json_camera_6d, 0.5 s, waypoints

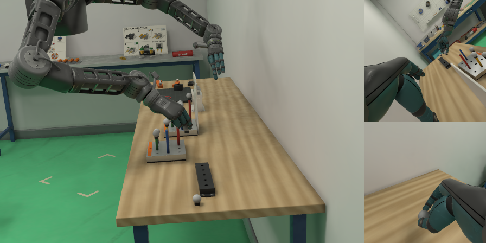R 11 14 1622, 47 67 58, 66 16 -73, 7, tips 15 33 124, 16 64 125, 7 45 62, -10 43 55. L 138 -193 1956, 14 99 -9, 5 8 100, 96, tips 15 12 123, 21 -106 124, 4 -106 125, -13 -107 122. Camera 585, -6 -96 -27
{"right": {"position": [0.011, 0.014, 1.622], "rotation": [0.583, -0.724, 0.370, 0.665, 0.163, -0.729], "gripper": 0.007, "thumb": [0.015, 0.033, 0.124], "index": [0.016, 0.064, 0.125], "middle": [0.007, 0.045, 0.062], "ring": [-0.010, 0.043, 0.055]}, "left": {"position": [0.138, -0.193, 1.956], "rotation": [-0.989, 0.143, 0.043, 0.054, 0.080, 0.995], "gripper": 0.096, "thumb": [0.015, 0.012, 0.123], "index": [0.021, -0.106, 0.124], "middle": [0.004, -0.106, 0.125], "ring": [-0.013, -0.107, 0.122]}}

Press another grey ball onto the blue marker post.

{"right": {"position": [-0.057, -0.010, 1.673], "rotation": [0.542, -0.732, 0.413, 0.719, 0.149, -0.679], "gripper": 0.000, "thumb": [0.020, 0.061, 0.112], "index": [0.021, 0.036, 0.113], "middle": [0.007, 0.044, 0.063], "ring": [-0.010, 0.044, 0.055]}, "left": {"position": [0.139, -0.192, 1.956], "rotation": [-0.989, 0.143, 0.042, 0.054, 0.080, 0.995], "gripper": 0.096, "thumb": [0.015, 0.012, 0.123], "index": [0.021, -0.106, 0.124], "middle": [0.004, -0.106, 0.125], "ring": [-0.013, -0.107, 0.122]}}
